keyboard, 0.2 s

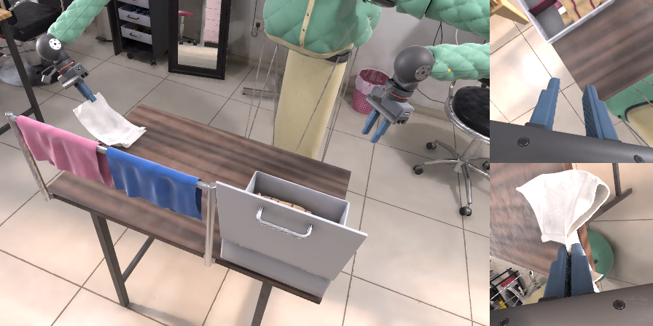R -489 786 1100, 57 78 -24, -72 62 30, 3. L 402 580 752, -18 98 -8, -41 0 91, 28. Camera 1653, 7 69 72, 100 -10 0

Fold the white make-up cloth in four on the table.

R> a12 r1 w5 z2
